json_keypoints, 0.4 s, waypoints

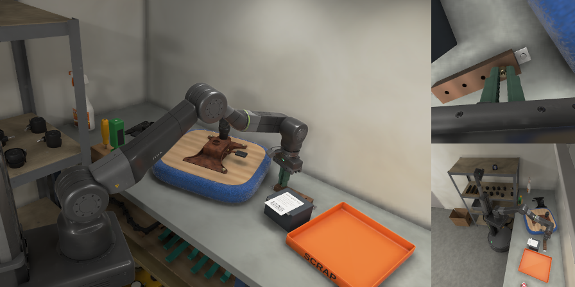R 785 1 974, 0 0 -100, -5 100 0, 10. Base. Camera -21 -822 1711, 45 76 -47, 88 -46 9
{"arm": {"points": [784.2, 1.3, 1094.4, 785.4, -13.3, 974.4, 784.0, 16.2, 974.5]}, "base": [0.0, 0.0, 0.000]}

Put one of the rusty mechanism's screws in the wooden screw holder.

{"arm": {"points": [783.7, 1.8, 1088.6, 785.0, -20.4, 968.6, 783.1, 24.2, 968.6]}, "base": [-0.1, -0.1, 0.000]}
